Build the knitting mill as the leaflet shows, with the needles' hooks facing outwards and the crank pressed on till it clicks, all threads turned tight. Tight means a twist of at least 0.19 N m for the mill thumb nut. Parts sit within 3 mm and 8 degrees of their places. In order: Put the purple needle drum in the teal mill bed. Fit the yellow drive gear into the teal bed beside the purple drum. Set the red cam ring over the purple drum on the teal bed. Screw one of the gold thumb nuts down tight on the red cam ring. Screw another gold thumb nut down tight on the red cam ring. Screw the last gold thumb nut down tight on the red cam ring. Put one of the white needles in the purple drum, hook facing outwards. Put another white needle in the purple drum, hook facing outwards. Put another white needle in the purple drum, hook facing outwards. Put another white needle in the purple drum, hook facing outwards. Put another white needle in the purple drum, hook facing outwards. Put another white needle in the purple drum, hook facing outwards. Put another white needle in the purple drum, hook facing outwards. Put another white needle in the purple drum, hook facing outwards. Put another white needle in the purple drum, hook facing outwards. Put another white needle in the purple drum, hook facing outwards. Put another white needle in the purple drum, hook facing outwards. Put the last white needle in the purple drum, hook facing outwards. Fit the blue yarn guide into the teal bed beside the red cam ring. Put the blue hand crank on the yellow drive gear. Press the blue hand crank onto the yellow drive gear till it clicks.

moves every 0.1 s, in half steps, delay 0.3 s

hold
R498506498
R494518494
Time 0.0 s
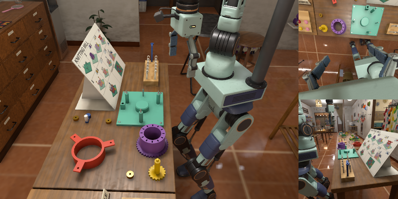C539 R527595418500600500469500595138e582513484

R500500500
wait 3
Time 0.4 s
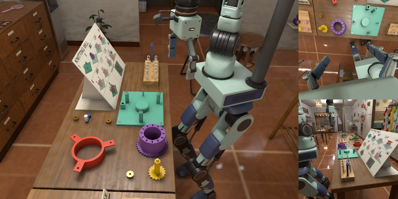C539 R526597417500600501469499595138e581512483

hold
hold
hold
hold
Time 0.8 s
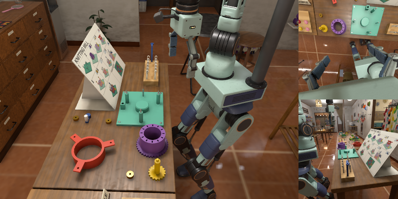C539 R526596418500600500469500595138e582513484

hold
hold
E500497
E498482
E496462
E494451
E495460
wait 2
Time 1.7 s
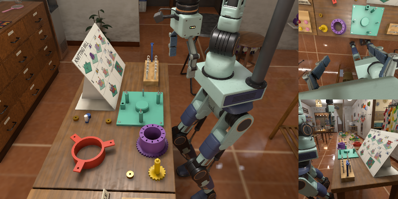C539 R526596418500600500469500595138e582513484

hold
hold
hold
hold
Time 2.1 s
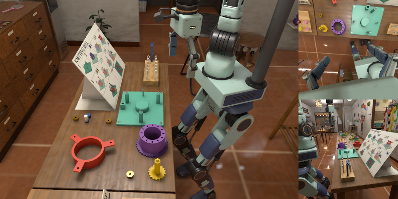C539 R526596418500600500469500595138e582513484

R496510496
R490524493
R481544485
R475562477
R466578472
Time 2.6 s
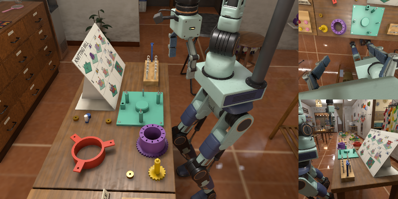C539 R526597417500600500469500595138e582512483

R462586470
R464588470
R464588470
R462586468
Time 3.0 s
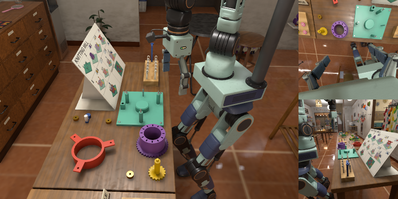C539 R520612412500600501469499595138e576512474

R462588468498502502500
R464586468
R464588470
R466580472
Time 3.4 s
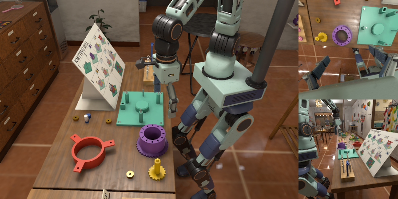C539 R512631405501600501469499595138e566515460

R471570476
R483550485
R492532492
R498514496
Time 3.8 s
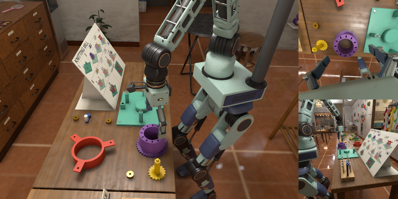C539 R505649399501600501470499595138e555522446

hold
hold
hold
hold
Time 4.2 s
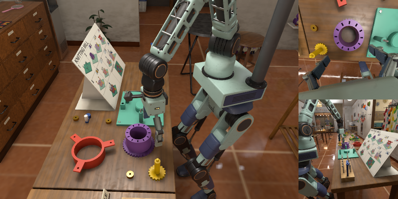C539 R503655397500600500470500595138e550526441

R498488500
R492476500
R474468502
R454470501
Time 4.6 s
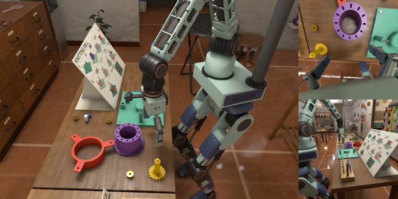C539 R503654397500600500470500595138e550526441

R444494499
R446520499
R464532500
R484526501e487516483
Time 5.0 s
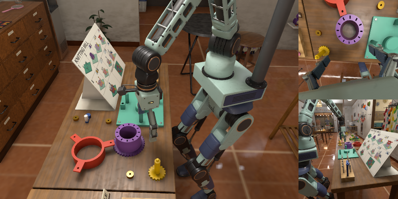C539 R496648397500600500470500595138e550525442

R496516500
hold
hold
hold
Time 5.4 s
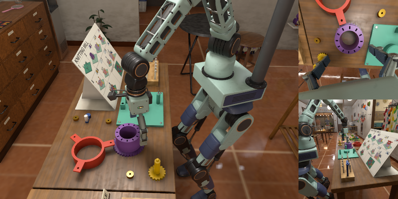C539 R489654397500600500470500595138e544530439

hold
R498492500
R494482500
R480476501
R466480502
R458498502
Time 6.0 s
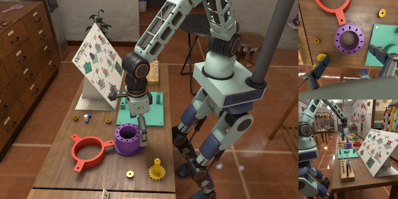C539 R489654397500600500470500595138e544530438

R462516502
R476524501
R490520499
R498512500
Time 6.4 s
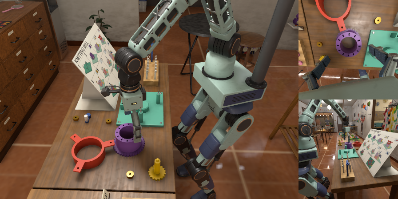C539 R483650397500600500470500595138e542531439

hold
hold
hold
hold
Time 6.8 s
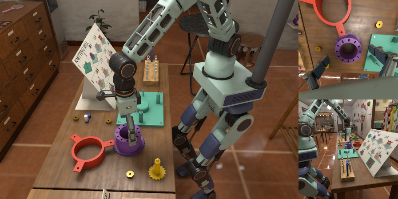C539 R480654397500600500470500595138e538534437

R500512500500500500484
R500524500
R500532500
R500530500
R500516502
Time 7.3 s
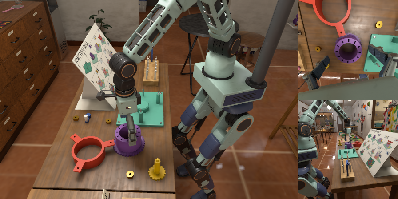C539 R480655398500600500470500595138e538534437

hold
R500500500
R500500500500500500460
R500500500500500500460
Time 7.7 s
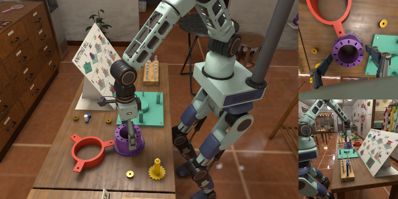C539 R480661398500600500470500595122e536536435

R498500500500500500460
R500500500500500500460
R500500500500500500460
R500500500500500500490
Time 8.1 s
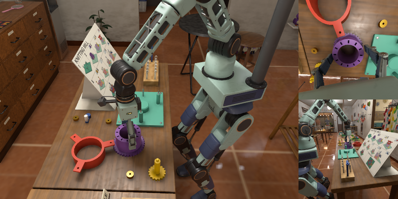C539 R480661398500600500470500595110e536536435

R500500500500500500490
R500500500500500500490
hold
hold
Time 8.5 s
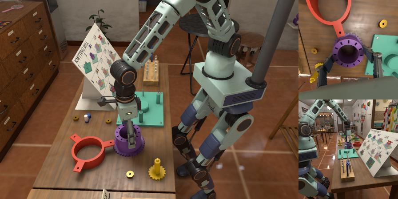C539 R480661398500600500470500595099e536536436

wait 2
R500488500
R500470500
R500440500
R500420504
R505418520
R510430541
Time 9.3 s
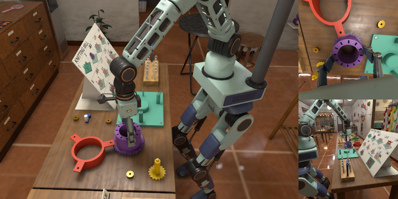C539 R480657398500600500470500595099e537535436

R516446563500502498500
R517462577
R522478595502502500500
R525490613502502500500
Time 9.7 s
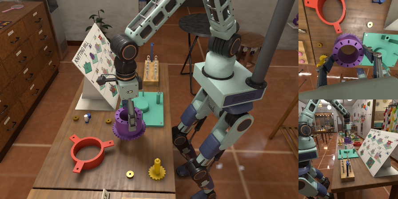C539 R481641404500600500470500595099e544527444

R529494620
R529496620500504498500
R524506605
R519520583502502500500
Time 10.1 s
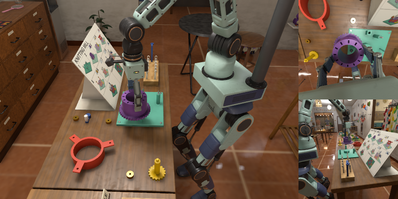C539 R486637426500600500471500596099e551520456

R511544551
R506562530
R503556512
R500538502
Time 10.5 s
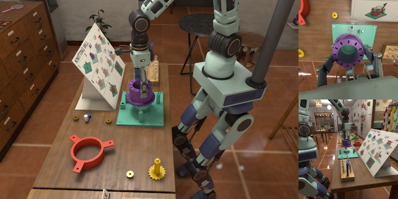C539 R491640446500600499473501596099e557516466

R500518500
hold
hold
hold
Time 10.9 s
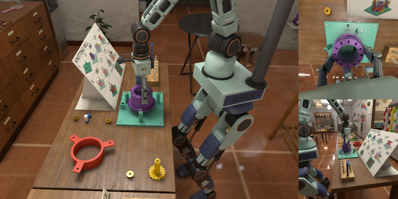C539 R491650449500600500473500596099e552518463

hold
R502504496
R504510492
R504518494
R502524498
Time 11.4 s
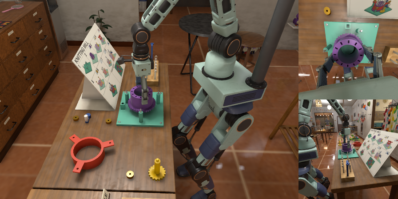C539 R491651449500600500473500596099e551518463

R500526500
R500524500
R500512502
R500504502
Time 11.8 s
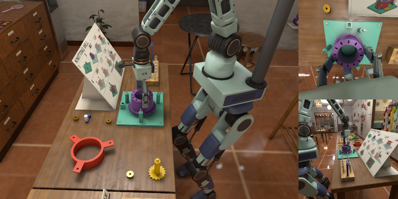C539 R492655447500600500473500596099e549520461

hold
hold
R500500500500500500513
hold
hold
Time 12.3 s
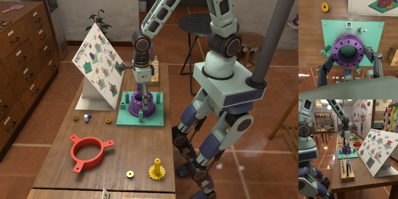C539 R492658448500600500473500596099e546521460

hold
hold
hold
hold
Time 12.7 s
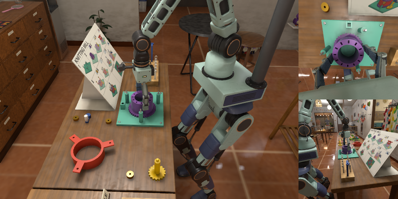C539 R492658448500600500473500596112e546521460

hold
R500488500
R500470500
R500444498
R502430492
R506434472
R509448447500500500460
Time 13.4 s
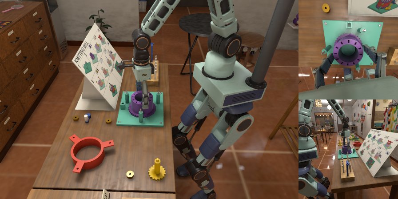C539 R492655448500600500473500596112e549520461

R515472419500500498460
R518490397500498498460
R523500376
R524500366500498500500
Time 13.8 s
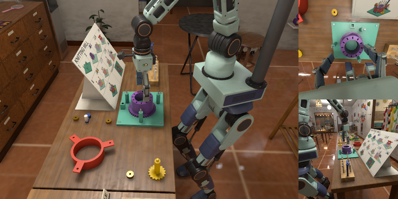C539 R493641442499600500473500596112e557516464

R524498362498498500460e492518438
R524498362498498500460e492522436
R526498362498498500461e490526436
R524498366
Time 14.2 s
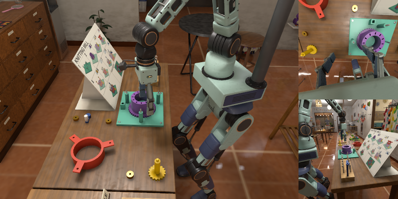C539 R497639417500600501472499596097e556518456

R523498374498498500500
R521502385
R516516405
R512530429
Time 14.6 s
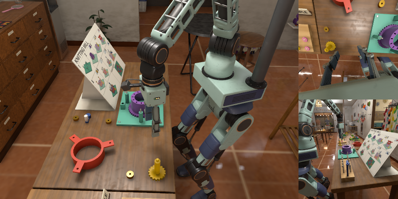C539 R503639387500600501471499596070e554524441

R506534462
R503530484
R500518496
hold
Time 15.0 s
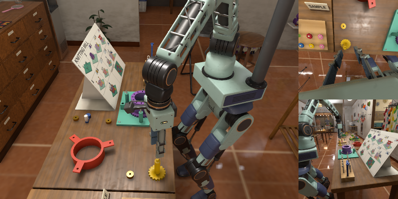C539 R507642367500600501470499596045e552532429

hold
hold
hold
R500510502500498500491
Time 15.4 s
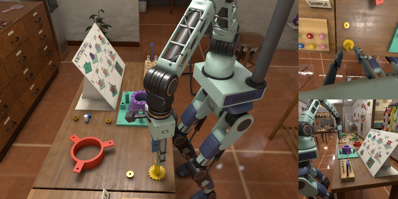C539 R507646364500600500470500595045e551534427

R500524502
R500544500
R500556500
R500550500
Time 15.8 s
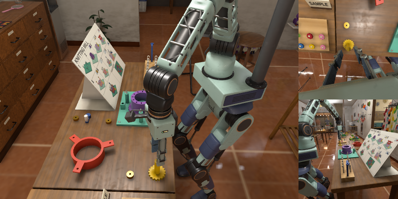C539 R507647364500600500470500595045e551534427

R500532500
R500514500
R500504500
hold
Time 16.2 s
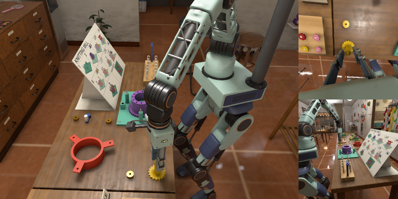C539 R507657364500600500469500595036e548538423

R500500500500500500464
hold
hold
hold
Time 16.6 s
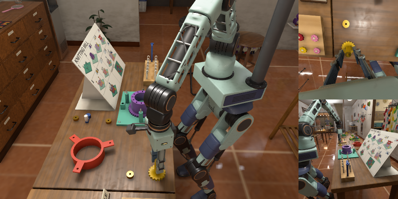C539 R507659364500600500469500595036e548539423

hold
hold
hold
hold
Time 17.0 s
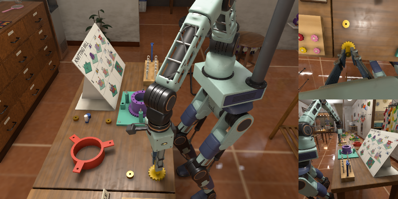C539 R507659364500600500469500595019e548539423

R500488500
R500474504
R497458518
R494452538
